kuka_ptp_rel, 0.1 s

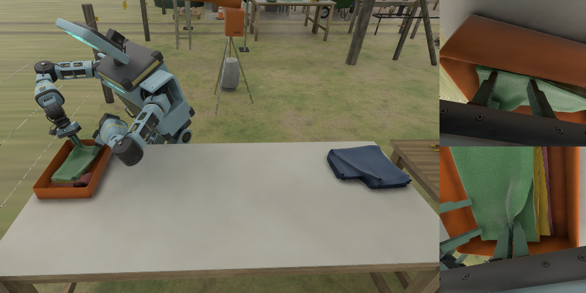R joints 121 31 -111 111 104 -57 25, 407 -59 68, -18 30 -94, 70 -63 -34, 4. L joints 96 31 -99 138 33 -78 70, 354 21 53, 41 -37 -84, 67 74 0, 50. Torso joints 412. Base. Camera 730 1313 931, -58 -57 -58, -71 71 1

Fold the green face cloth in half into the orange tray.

R: PTP_REL {A1 -0.05, A2 0.09, A3 -0.07, A4 0.18, A5 -0.16, A6 0.09, A7 0.11}
R: GRIP(0.0)
L: PTP_REL {A1 -0.11, A2 0.13, A3 -0.10, A4 0.25, A5 -0.21, A6 -0.11, A7 0.09}
